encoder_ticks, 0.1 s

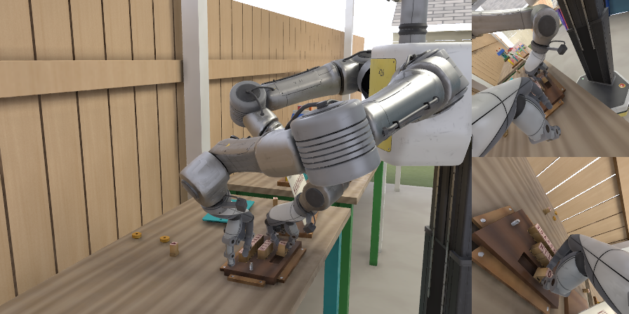R joints 85 2 -117 121 70 -107 162, 363 -18 53, -9 -42 -90, 91 -40 10, 7, tips 16 33 134, 17 64 135, 7 49 68, -11 47 60. L joints 56 65 -72 117 109 -59 -68, 476 198 114, 1 0 -100, 49 87 0, 24, tips 14 -23 134, 17 -79 135, 7 -47 80, -11 -43 71. Torso joints 841. Base. Camera 448 1145 543, 3 -98 -21, -100 -3 -1
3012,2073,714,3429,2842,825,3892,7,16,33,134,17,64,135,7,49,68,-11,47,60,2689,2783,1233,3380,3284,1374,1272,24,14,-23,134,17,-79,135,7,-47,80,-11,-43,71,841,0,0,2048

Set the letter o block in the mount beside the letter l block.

3010,2095,719,3434,2830,854,3864,0,17,44,131,18,54,132,7,49,68,-11,47,60,2689,2783,1233,3380,3284,1374,1273,24,14,-22,134,17,-79,135,7,-47,80,-11,-43,71,841,0,0,2048
